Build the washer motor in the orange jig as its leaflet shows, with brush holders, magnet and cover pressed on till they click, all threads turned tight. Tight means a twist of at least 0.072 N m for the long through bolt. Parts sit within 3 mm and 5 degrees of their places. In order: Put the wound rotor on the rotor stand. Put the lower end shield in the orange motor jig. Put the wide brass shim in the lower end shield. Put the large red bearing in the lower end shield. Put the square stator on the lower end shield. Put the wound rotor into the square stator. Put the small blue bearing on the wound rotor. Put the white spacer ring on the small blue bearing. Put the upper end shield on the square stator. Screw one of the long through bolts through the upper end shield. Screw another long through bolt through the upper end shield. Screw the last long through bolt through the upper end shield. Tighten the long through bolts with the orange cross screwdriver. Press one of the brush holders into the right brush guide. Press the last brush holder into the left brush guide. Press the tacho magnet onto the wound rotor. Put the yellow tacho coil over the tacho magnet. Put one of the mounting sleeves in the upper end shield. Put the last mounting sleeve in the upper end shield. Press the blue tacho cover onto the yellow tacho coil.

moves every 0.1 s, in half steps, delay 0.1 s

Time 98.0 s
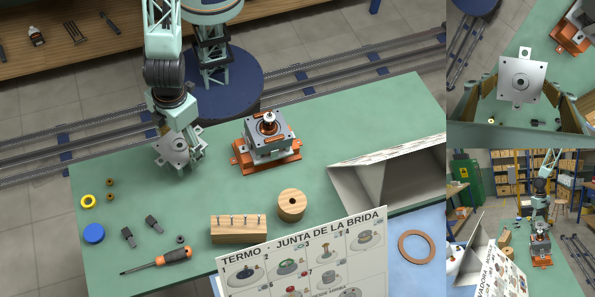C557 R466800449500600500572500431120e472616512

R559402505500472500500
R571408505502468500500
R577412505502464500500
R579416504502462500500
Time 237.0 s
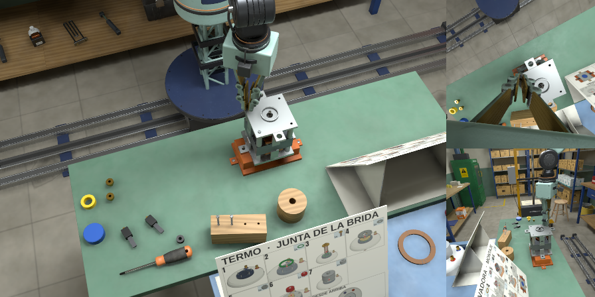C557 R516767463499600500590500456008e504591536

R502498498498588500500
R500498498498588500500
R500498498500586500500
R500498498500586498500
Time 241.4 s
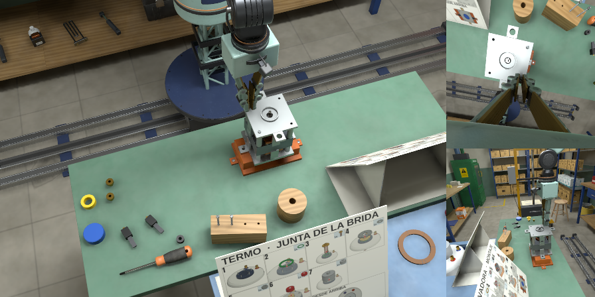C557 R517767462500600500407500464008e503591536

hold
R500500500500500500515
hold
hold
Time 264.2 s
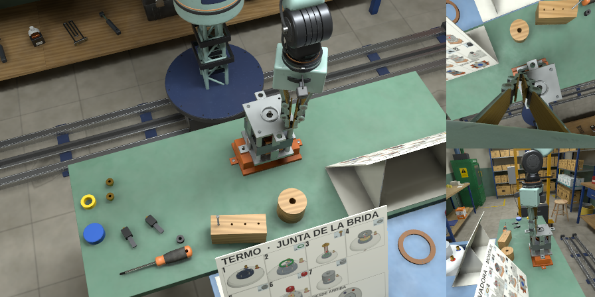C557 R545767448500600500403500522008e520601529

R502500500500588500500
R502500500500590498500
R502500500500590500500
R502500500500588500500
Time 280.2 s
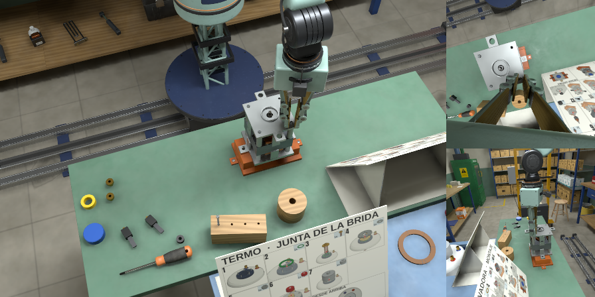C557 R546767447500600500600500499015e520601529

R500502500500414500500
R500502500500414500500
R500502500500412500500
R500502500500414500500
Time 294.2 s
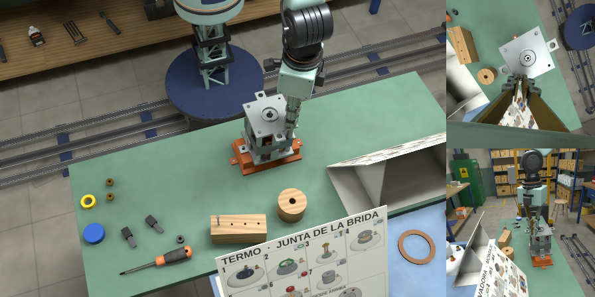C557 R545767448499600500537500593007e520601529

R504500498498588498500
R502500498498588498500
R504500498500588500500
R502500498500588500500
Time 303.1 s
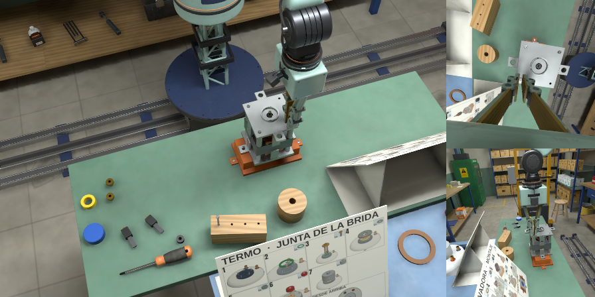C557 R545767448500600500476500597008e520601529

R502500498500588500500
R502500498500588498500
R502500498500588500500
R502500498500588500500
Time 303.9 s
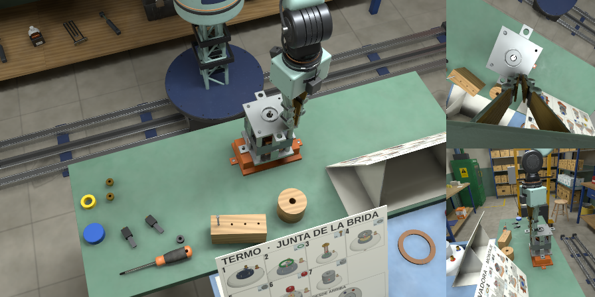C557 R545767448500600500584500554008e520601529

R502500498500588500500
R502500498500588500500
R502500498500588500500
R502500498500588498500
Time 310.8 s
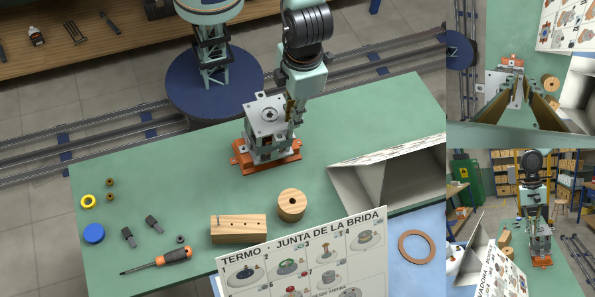C557 R546767447500600500544500410015e520601529

R500502500500414500500
R500502500500414500500
R502502500500436500500
R500502500500470500500
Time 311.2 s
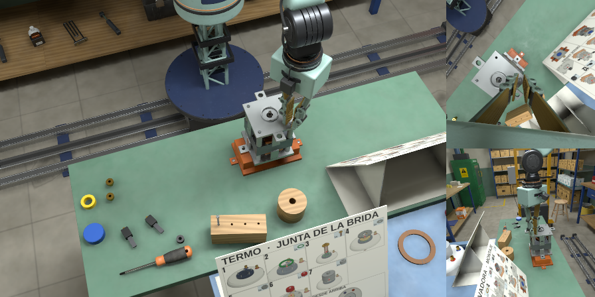C557 R546767447500600500584500445015e520601529

hold
hold
R500502500500502500493
R500502500500502500493
R500502500500502500493
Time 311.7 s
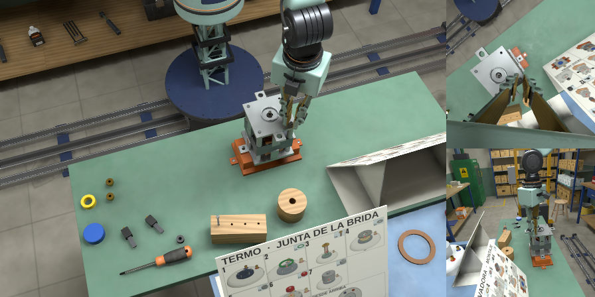C557 R546767448500600500590500457015e520601529

R500502500500502500488
R502500498
hold
R502500498500508500500
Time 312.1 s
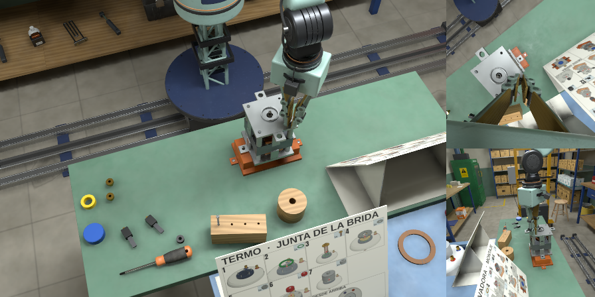C557 R545767448500600500590500457008e520601529

R502500498500538500500
R502500498498568500500
R502500500498584498500
R502500500498586498500
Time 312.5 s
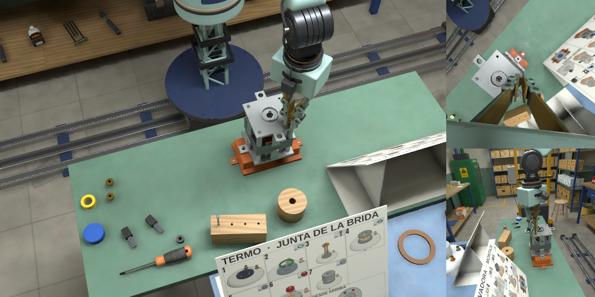C557 R545767448499600500572501431008e520601529

R502500498500586498500
R502500498502586500500
R500500498500586500500
R500500498498586500500
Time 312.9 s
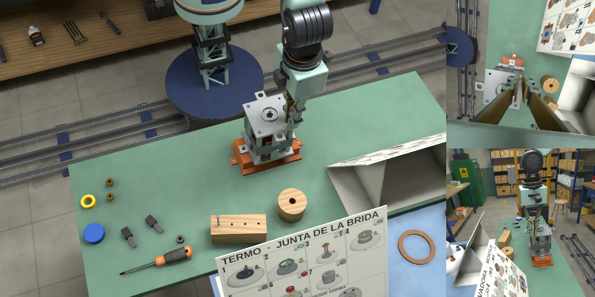C557 R546767448500600500527501404008e520601529

R500500498498586500500
R500500500500586500500
R500500498500586500500
R500500500500584500500
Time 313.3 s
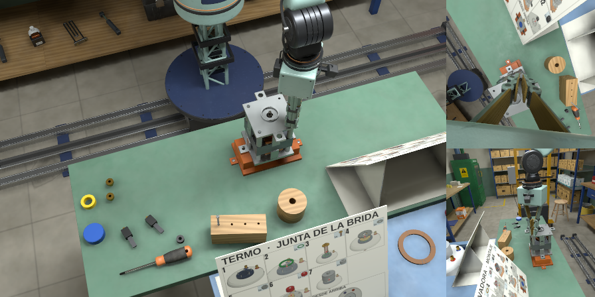C557 R546767448500600500466500406008e520601529

R500500500500584500500
R500500500500584500500
R500500500500560500500
R500500500498528500500
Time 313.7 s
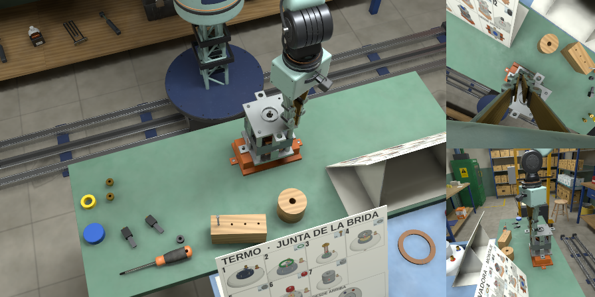C557 R545767447500600500415500448008e520601529

hold
hold
R500500500502500500510
R500500500502500500507
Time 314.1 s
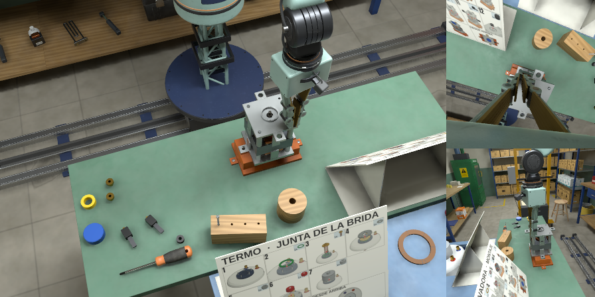C557 R545767447500600499412500453008e520601529

hold
hold
R500502500500498500500
R500502500500474500500
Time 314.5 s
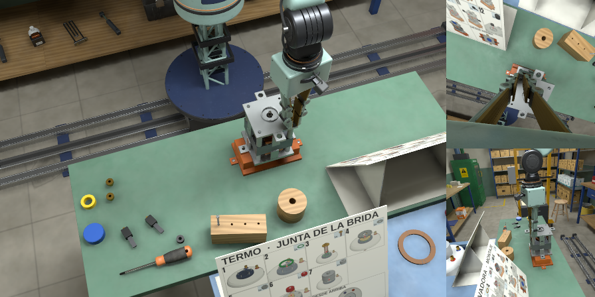C557 R545767447500600500412500453015e520601529

R500502500500442500500
R502502500500420500500
R502502500500414500500
R502502500500414500500
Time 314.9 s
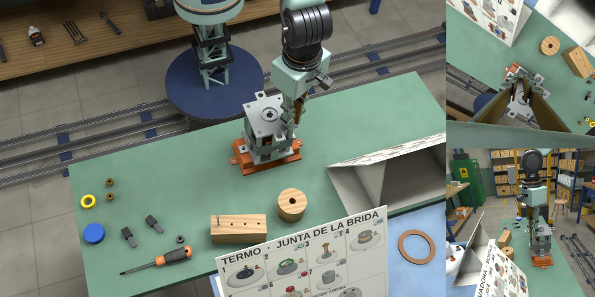C557 R545767447500600500433500426015e520601529

R500502500500434500500
R500502500500466500500
hold
hold
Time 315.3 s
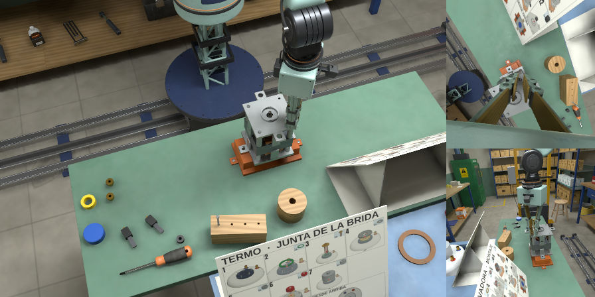C557 R546767447500600500473500404015e520601529

R500502500500502500493
R500502500500502500493
R500502500500502500493
R500502500500500500493
hold
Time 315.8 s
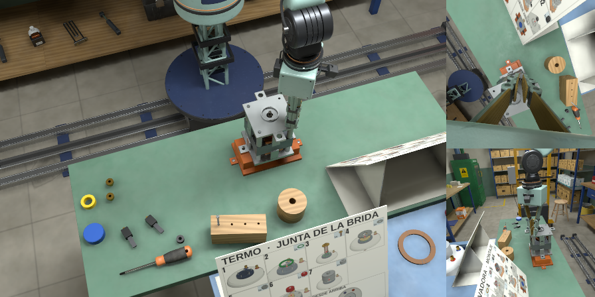C557 R546767447500600500473500404008e520601529

hold
hold
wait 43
R500500500500506500500
R500500500500536500500
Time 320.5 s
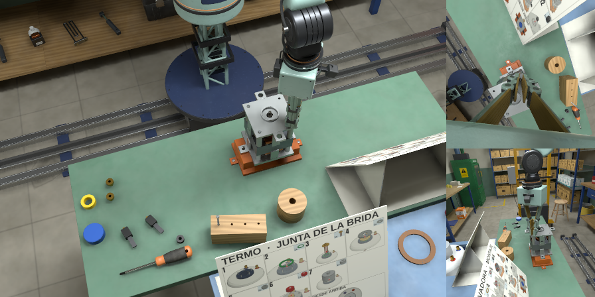C557 R546767447500600500473500404008e520601529

R500500500500566500500
R500500500500582500500
R500500500500586500500
R500500500500584500500
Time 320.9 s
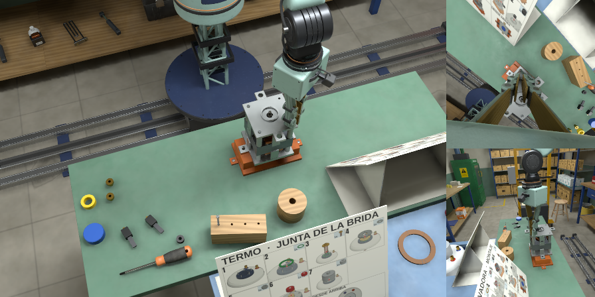C557 R546767447500600500433500426008e520601529

R500500500500558500500
R500500500500524500500
hold
R500500500500500500500
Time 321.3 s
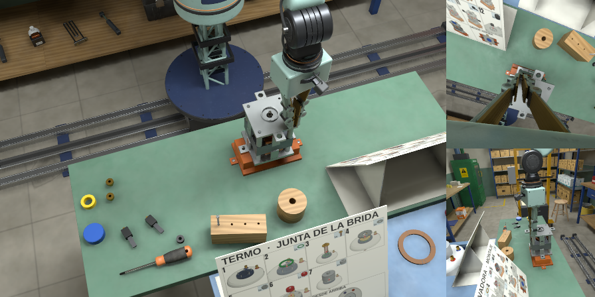C557 R545767447500600500412500453008e520601529

hold
R500500502500500500515
hold
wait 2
R500502498
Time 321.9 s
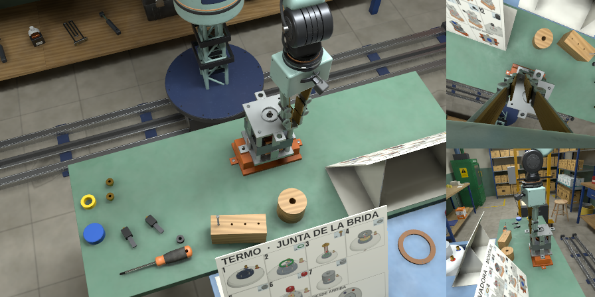C557 R546767448500600500412500453023e520601529

R500490498
R498472496500498500500
R491460491500488500500
R484460482500478500500
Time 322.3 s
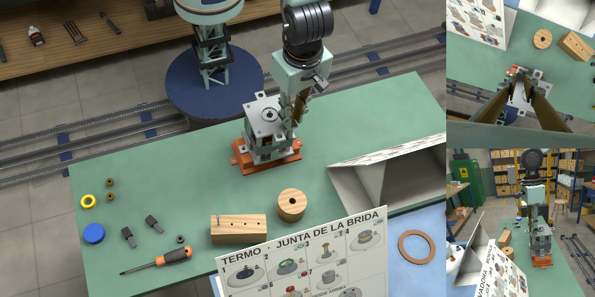C557 R545763447500600500413500452024e519600530

R476474471500468500500
R472484467500464500500
R470494465500462500500
R469500463500460500500
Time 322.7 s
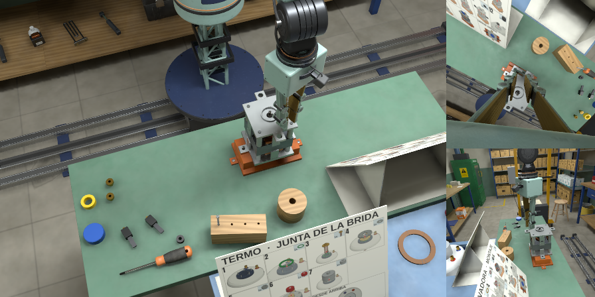C557 R539758440500600500428500430024e515600529

R471504463500460500500
R470506465500460500500
R470508465498462500500
R470510465498462500500
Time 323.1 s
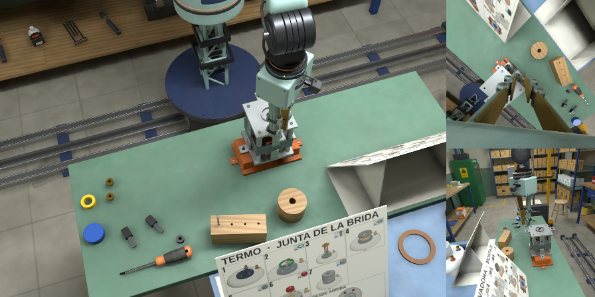C557 R534759434500600501448501414024e512603526

R470510465498462502500
R469512463498460502500
R470512465498460500500
R470514465498460500500
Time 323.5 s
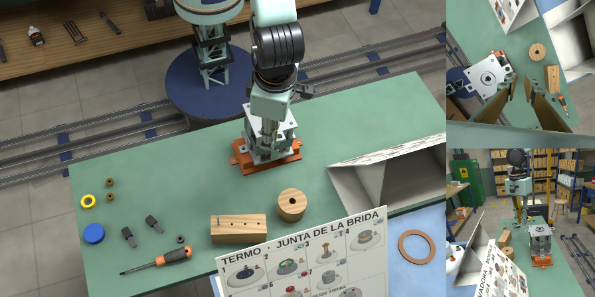C557 R528761427500600501475501403024e509607521

R470512465498462500500
R470512465498462500500
R469514463498462500500
R470512465498460500500
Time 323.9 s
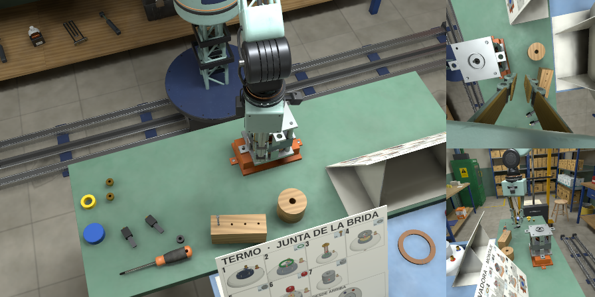C557 R522764420500600501503501400024e506612516

R471514463498460500500
R470514465498460500500
R470514465498462500500
R470512465498462500500
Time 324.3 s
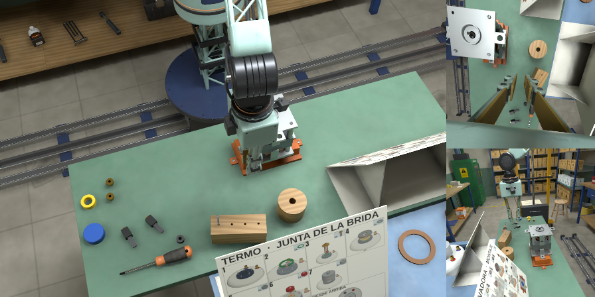C557 R515766411500600501534501406024e502620510

R470514465498462500500
R469514463498460500500
R470514465498460500500
R471514463498462500500
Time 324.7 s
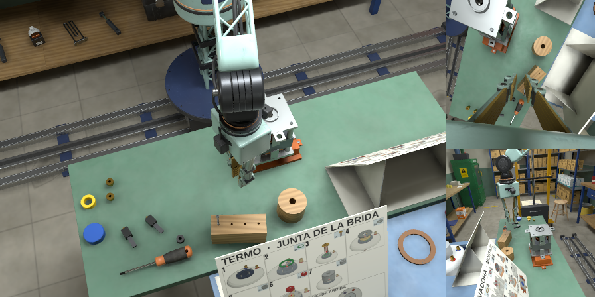C557 R509769405501600501557500418024e499625507

R470514465498462500500
R470514465498460500500
R469516463498460500500
R470516465498462502500
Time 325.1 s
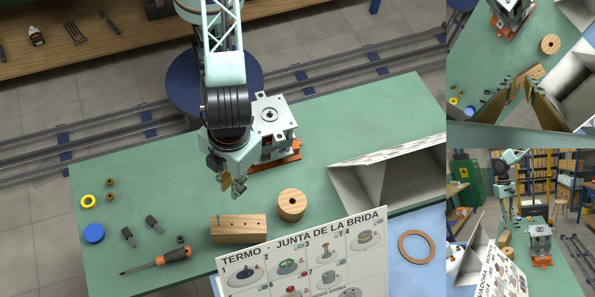C557 R503772398501600501578500437024e495632502

R470518465496462502500
R472518467498464500500
R474518471498468500500
R479520476498474500500
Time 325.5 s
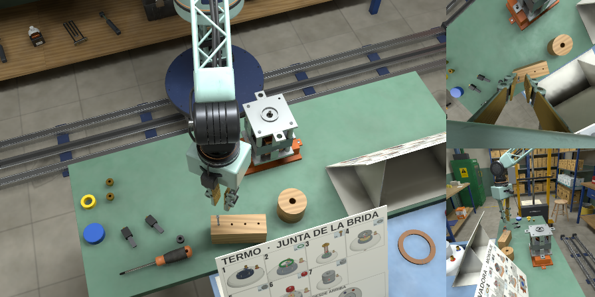C557 R497775391500600501592500460024e492640497

R488518485498482500500
R493514489498488500500
R495510495
hold
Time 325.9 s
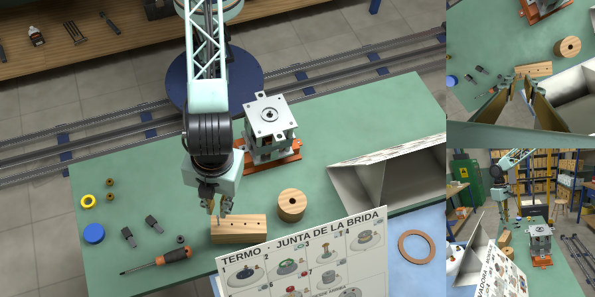C557 R495778388500600501596500472024e490646495

hold
hold
R502512500
R502524500
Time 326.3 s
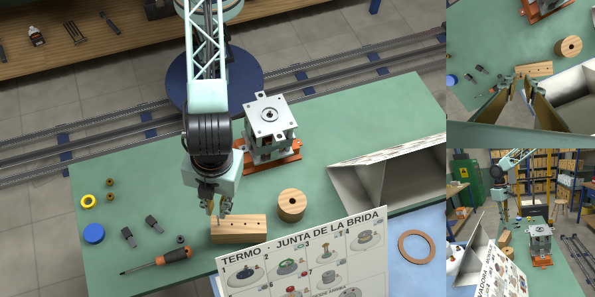C557 R495779387500600500596500472024e490646495

R502536500
R500538498498500500500
R500530500
R500520500
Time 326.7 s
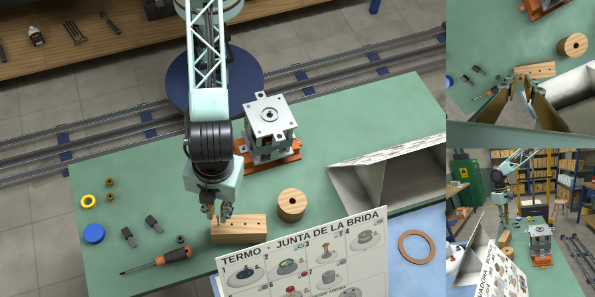C557 R495786387500600500596500472024e490649493

R500508500
hold
hold
R500500500
R500502500500500500477
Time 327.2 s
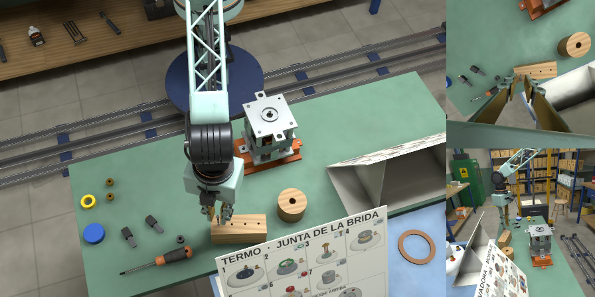C557 R495787387500600500596500472024e490650493

hold
hold
hold
hold
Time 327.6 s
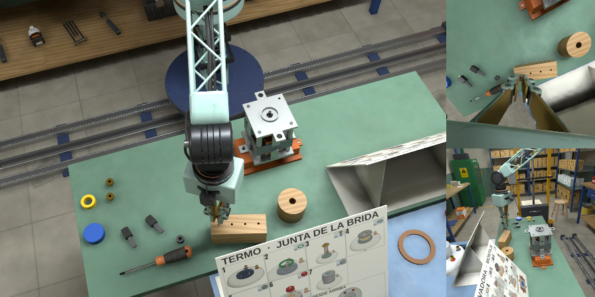C557 R495788387500600500596500472008e490650493

hold
R500496500
R500482500
R500466500
R500446500
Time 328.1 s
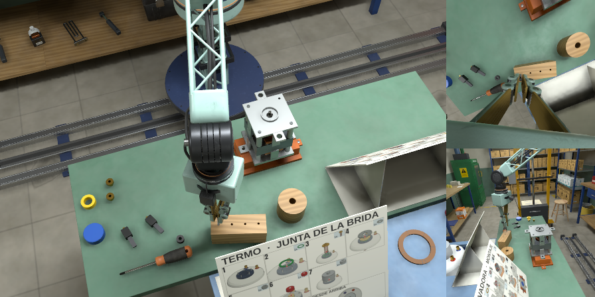C557 R495785387500600499596500472008e490648494

R500436500
R500430500
R500430502502498500500
R505424509502494500500
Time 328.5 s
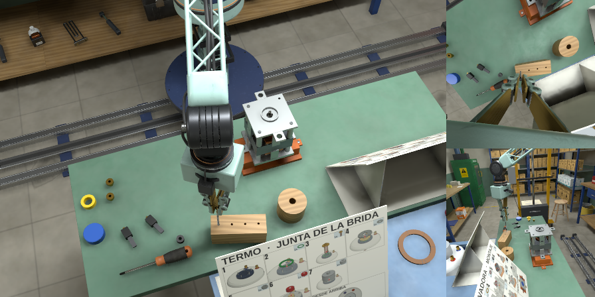C557 R495773387500600499596500472008e490642496

R513422525502486500500
R523428539502474500500
R529436553502466502500
R531446559502462502500
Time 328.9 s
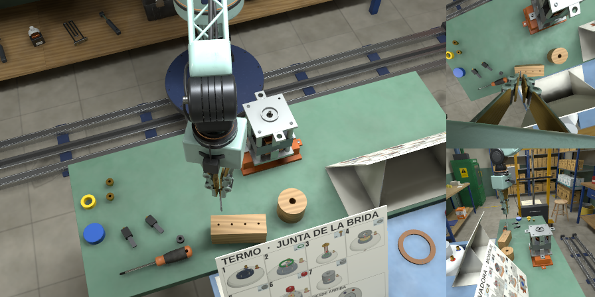C557 R498758393500600498599500485008e491630502

R534452562504462500500
R534460560504462500500
R534466560504462500500
R534468560504460500500
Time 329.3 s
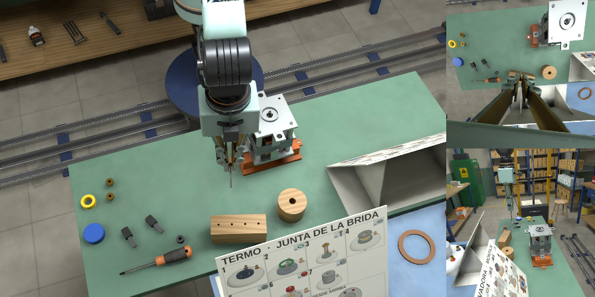C557 R505748406500600498599500512008e495615513

R532468561504460500500
R532470561504462500500
R534470560504462500500
R534468560504462500500
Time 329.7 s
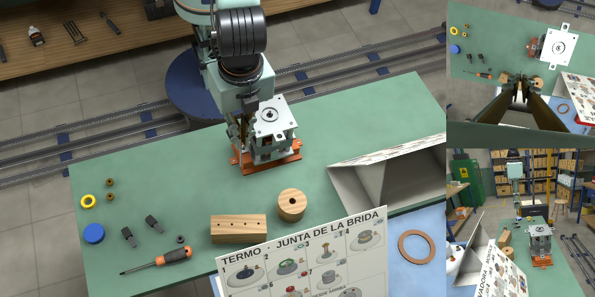C557 R511742418500600498592500539008e498604522

R532470563504462501500
R532468563504462500500
R534470560504460500500
R534470560504460500500
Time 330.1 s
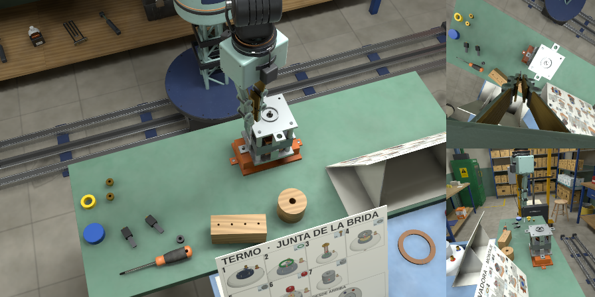C557 R518736431500600498578501563008e501594533

R534470560504462500500
R534468560504462500500
R534470560504462500500
R531470559504462500500
